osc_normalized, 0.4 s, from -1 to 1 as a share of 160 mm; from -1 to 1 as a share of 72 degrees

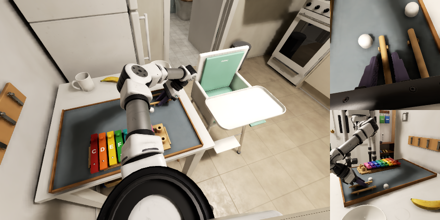R 784 -57 37, -13 70 -70, 99 17 -1, 27. Base. Camera 245 -11 645, 61 -9 -79, -14 -99 0

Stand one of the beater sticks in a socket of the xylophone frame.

[0.000, 0.000, 0.000, 0.000, 0.000, 0.000, 0.99, 0.000, 0.000, 0.000]
